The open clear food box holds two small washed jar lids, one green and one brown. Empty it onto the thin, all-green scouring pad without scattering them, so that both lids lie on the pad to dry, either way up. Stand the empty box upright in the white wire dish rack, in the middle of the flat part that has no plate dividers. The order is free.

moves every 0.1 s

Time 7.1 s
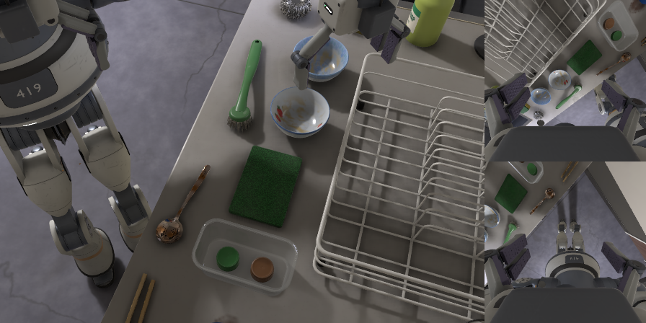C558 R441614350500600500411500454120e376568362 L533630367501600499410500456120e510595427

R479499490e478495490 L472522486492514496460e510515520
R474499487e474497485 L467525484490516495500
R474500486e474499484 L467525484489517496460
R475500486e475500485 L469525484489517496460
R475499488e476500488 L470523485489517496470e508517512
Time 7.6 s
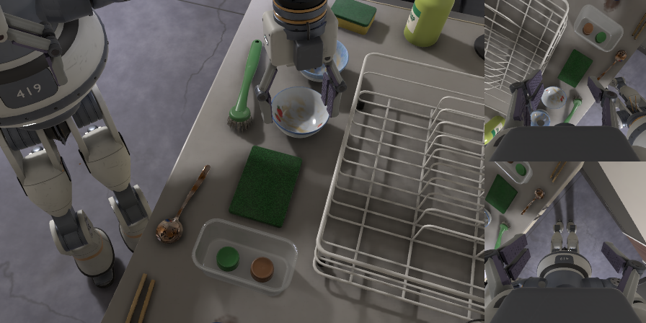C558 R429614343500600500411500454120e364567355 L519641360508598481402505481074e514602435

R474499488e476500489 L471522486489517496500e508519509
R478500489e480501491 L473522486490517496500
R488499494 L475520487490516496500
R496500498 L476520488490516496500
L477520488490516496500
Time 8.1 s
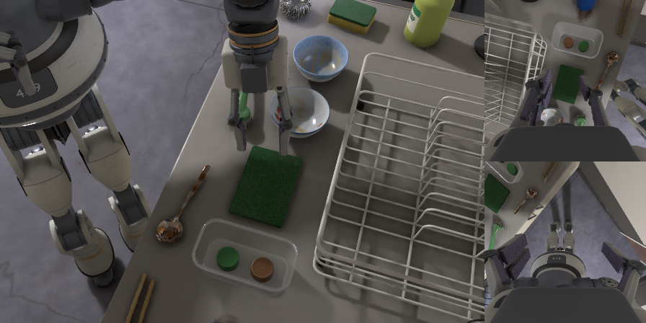C558 R422613340500600500411500454120e356567352 L506651353509592462401513507050e517610439

L478519488490517496500
L479517489490516496500
L479517490491515497500
L478519489492513497500
L476522488494510498500
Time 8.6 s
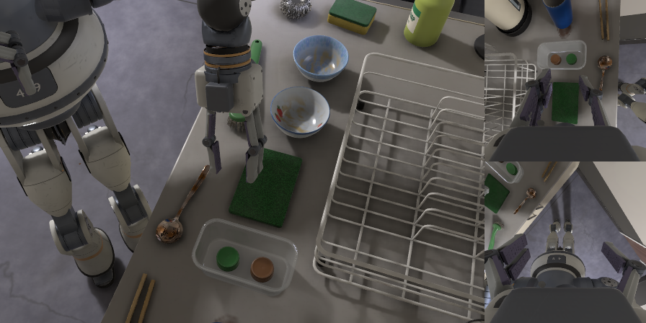C558 R422613340500600500411500454120e356567352 L496660347505585447406523527050e518614440

L471526485497506499500
L470529484
L472531483
L479526486
L488515492
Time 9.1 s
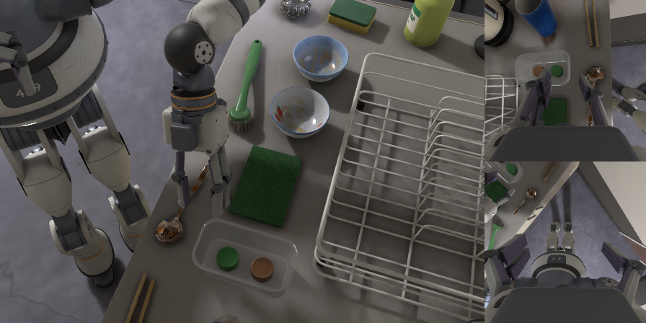C558 R422613340500600500411500454120e356567352 L484672339504584446408524530050e518611427

hold
hold
hold
L501515491500500500494
L502529483
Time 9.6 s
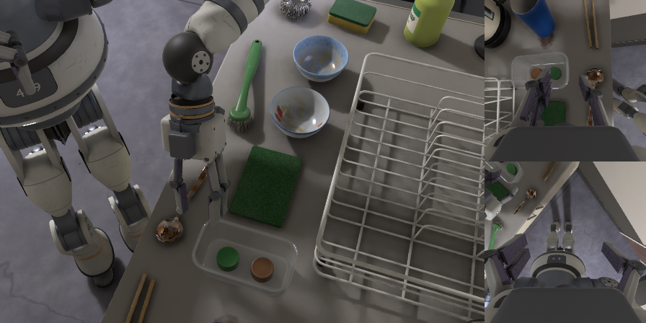C558 R422613340500600500411500454120e356567352 L484676337504584446408523530050e518611424

L502535480501500500500
L501530483
L501523486
L500517489
L500510494
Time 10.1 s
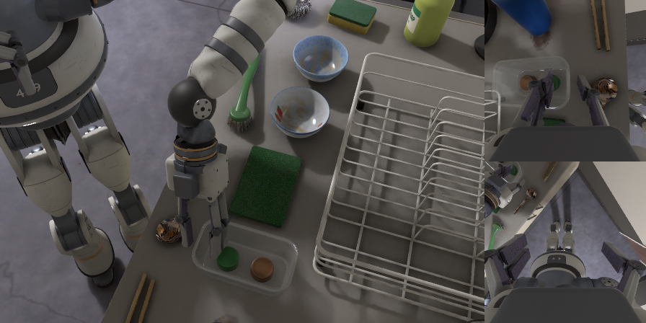C558 R422613340500600500411500454120e356567352 L484688330503584447408523530044e517614413

L500504498
hold
L500500500500500500460
L500500500500500500460
L500500500500500500460
L500500500
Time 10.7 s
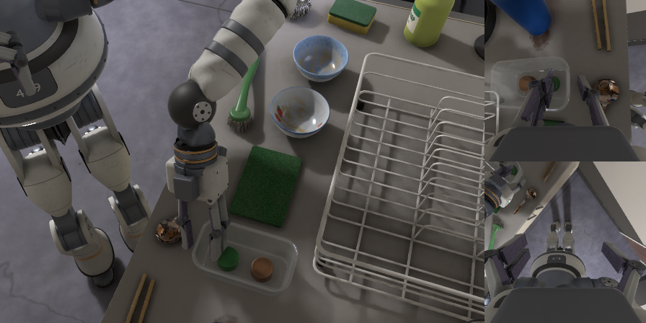C558 R422613340500600500411500454120e356567352 L484689330503584446408523530041e517614412

hold
L500500500500500500466
hold
hold
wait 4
L499489504501503500500
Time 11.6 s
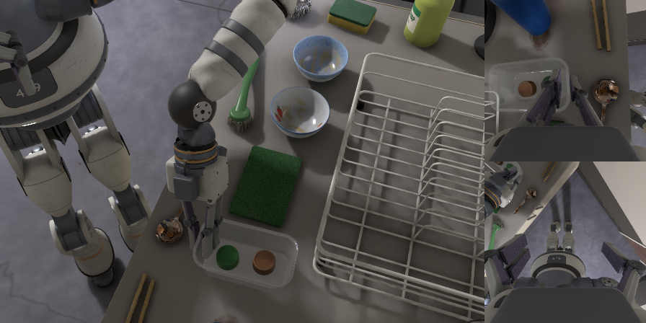C558 R422613340500600500411500454120e356567352 L484689330503584446407523530014e517614412

L498479509503507499500
L500474516506510497500
L504478522509512496500e499488518
L508484526511514495500e501493520
L511489529512515494500e501497518
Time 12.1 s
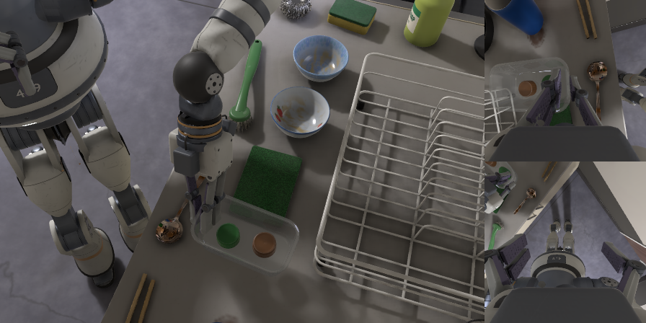C558 R422613340500600500411500454120e356567352 L485680337499589454414523545014e517609421

L513492530512515492500e501499516
L514495531513514491500e500497513
R500501500 L515498531513514490500e500497512
L515499530513514489500e499496508
L515500529513513488500
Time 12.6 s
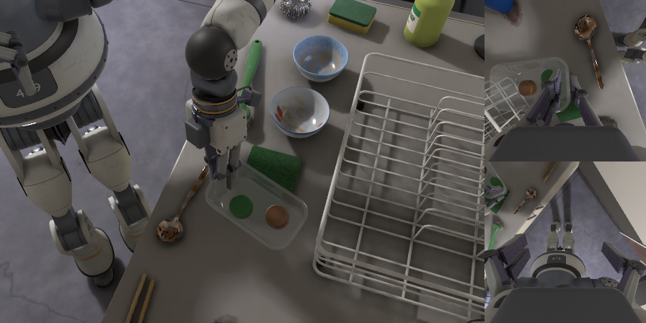C558 R422614340500600500411500454120e356567352 L492677353504596474433522571014e517609428

L515501527513512488500
L515502526512511487500
L515503524512510486500
L514504524512510485500
L514504522512509485500
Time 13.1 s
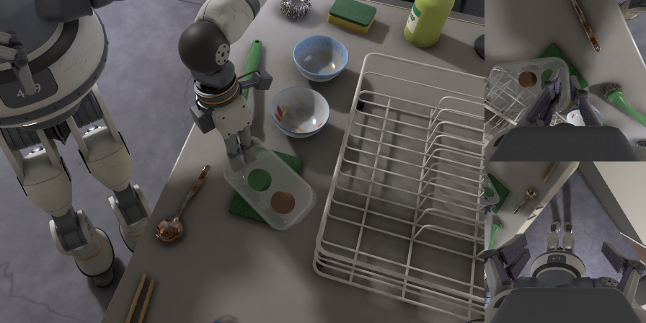C558 R422614340500600500411500454120e356567352 L499678366522597491452518586014e516606429

L514505521511509485500
L514506520510508484500e497495490
L513506519510507484500e498497488
L512505517509506485500
L508503511506504490500
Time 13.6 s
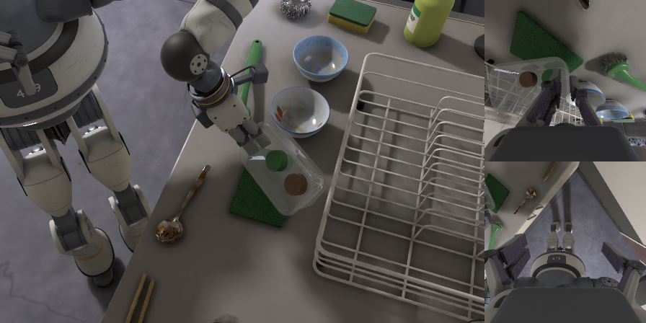C558 R422613340500600500411500454120e356567352 L505681375545589503468513594014e515604425

hold
hold
hold
L500502500505503494500
L501506500510505488500
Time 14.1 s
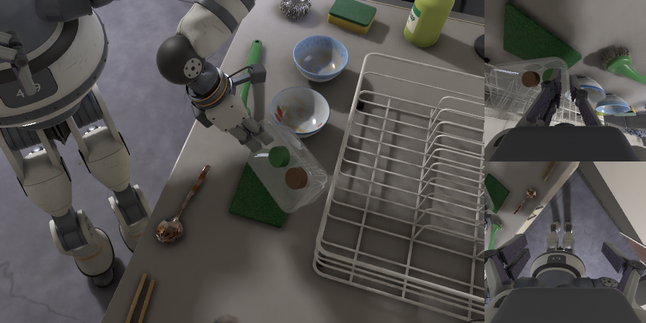C558 R422614340500600500411500454120e356567352 L506682376549587505470512595014e514603421

L501509500512506483500
L501510501511505482500
L502510502510505481500
L502509501509506481500e481512451
L502506499508507481500e477512454
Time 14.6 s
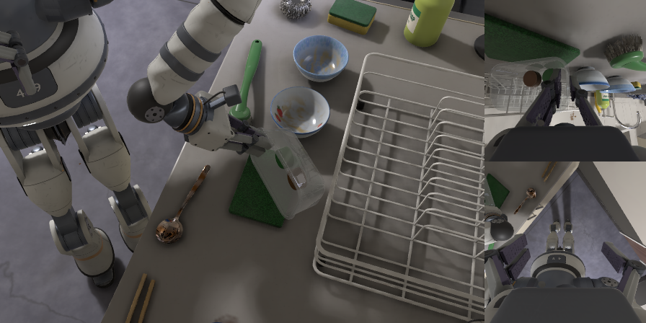C558 R422613340500600500411500454120e356567352 L507687377575564515481499598014e505603395

L502503499508507482500e469507455
L501499499507505483500e462502458
L499499500506504485500e462504462
L497498498504503487500e464504469
L496500499504502489500e466506473
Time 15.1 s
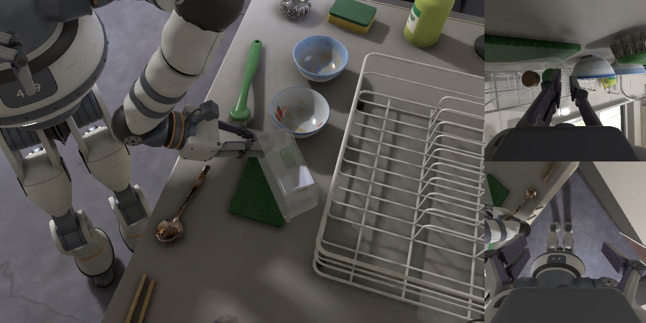C558 R422614340500600500411500454120e356567352 L508687377591539513489492599014e488606375

L496499498503501491500e470506479
L497501499503500492500e476508483
L497500499502500492500e479509486
L497499499502500492500
L497500499502500493500e484511489
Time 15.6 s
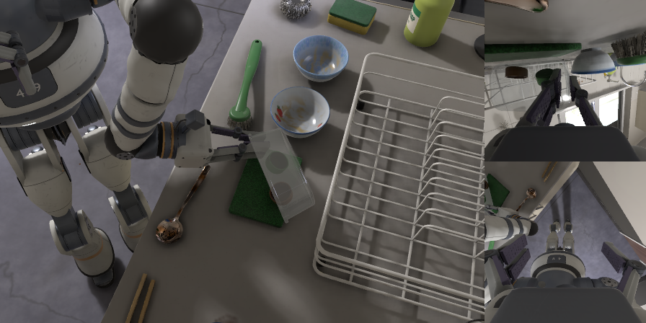C558 R422613340500600500411500454120e356567352 L506687376596524514489489599014e476610367

L498501499502500494500
L501500499502500495500e489507493
L504497500501500496500
L506494501e491494500
L507490500500500500500e493486503
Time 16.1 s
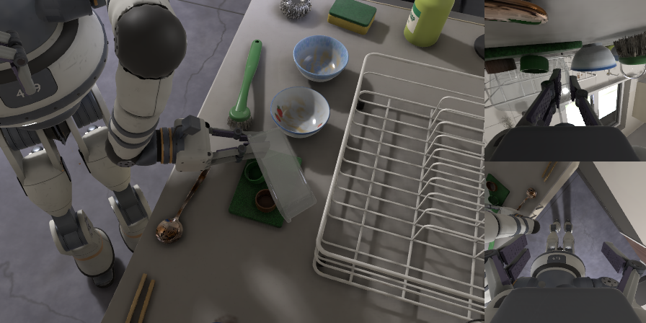C558 R422613340500600500411500454120e356567352 L507687376598517515487487598014e471613364

L506482499499500502500
L505479498499500503500
L503483499
hold
hold
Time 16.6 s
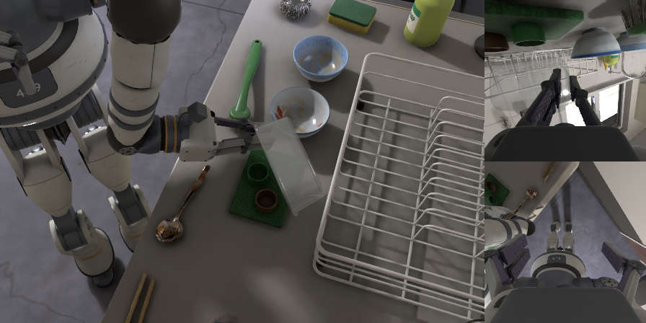C558 R422614340500600500411500454120e356567352 L509679375597520514488488599014e471603368

hold
hold
L497487498498500506500
L495475496496499512500
L493466496494499516500e517445548
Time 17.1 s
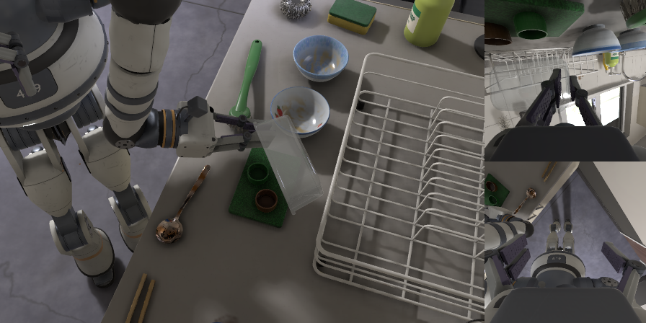C558 R422614340500600500411500454120e356567352 L508677375596524514489488599014e472595373

L494467497494498516500
L494468496493497516500
L495469495493496517500
L495471496493495516500e521479554
L495473497493494516500e526490550
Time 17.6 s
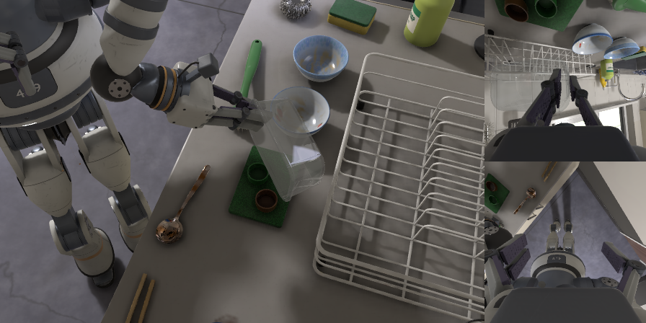C558 R422614340500600500411500454120e356567352 L505659373582555514486496599014e481576401

L495478498493493516500e530502541
L496481498492491516500e531509535
L498487499492489514500e528513525
L500492499493487513500e521512517
L502495499493485511500e514509512
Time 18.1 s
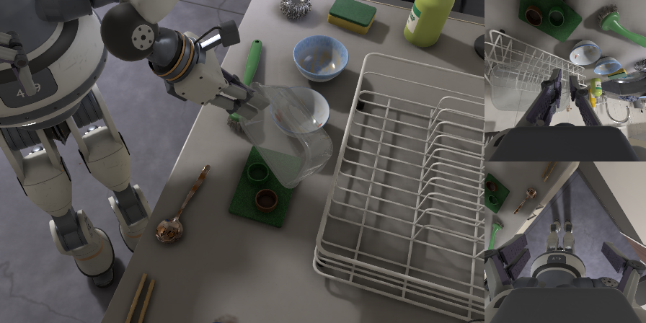C558 R422614340500600500411500454120e356567352 L503651372562577517470503595014e495579417

L503497498492485510500
L504499498492485510500
L505498497491484509500
L506499496491484508500e515513508
L507499496491484508500e518517509
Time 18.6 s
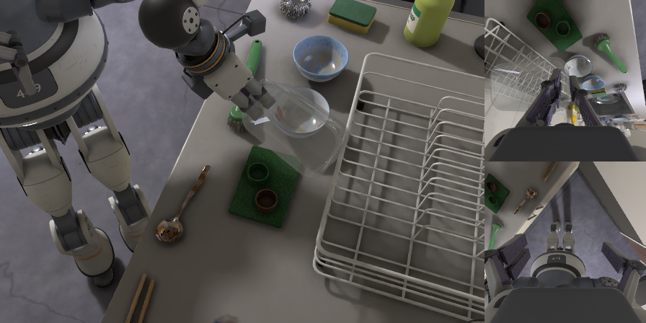C558 R422614340500600500411500454120e356567352 L505650371545587519447508584014e501583422

L508500496491484507500
L508501496491483507500
L508500494490483505500
L508499494489484505500
L509500494489484504500e513516509
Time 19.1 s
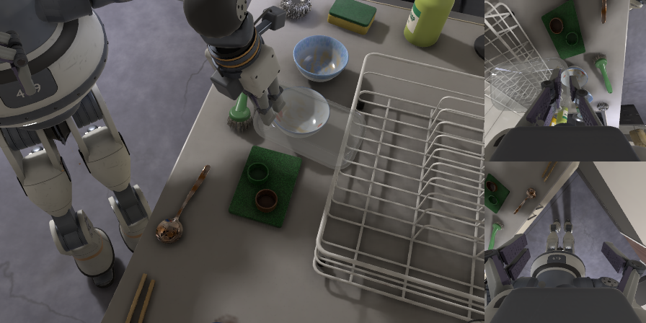C558 R422613340500600500411500454120e356567352 L509650368528595515424512564014e506588426

L510501495489483504500e513517508
L511502494490483503500e510513510
L510501494490483503500e508512507
L510500493489483502500e509514508
L512501493489483502500e508513508
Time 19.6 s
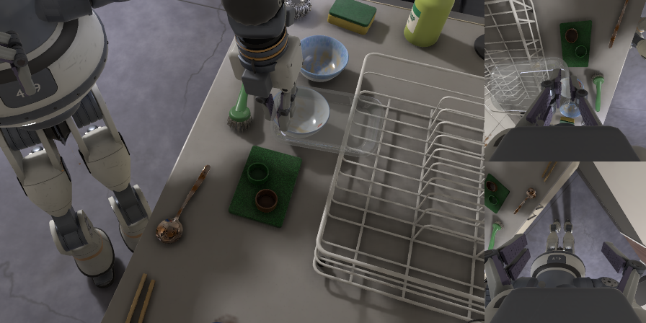C558 R422614340500600500411500454120e356567352 L513650366519598504408516537014e511596430

L513500493490483500500e506510507
L514501493490482500500e506511505
L514502492491482499500e507513504
L515502491491482499500
L516501491491482498500
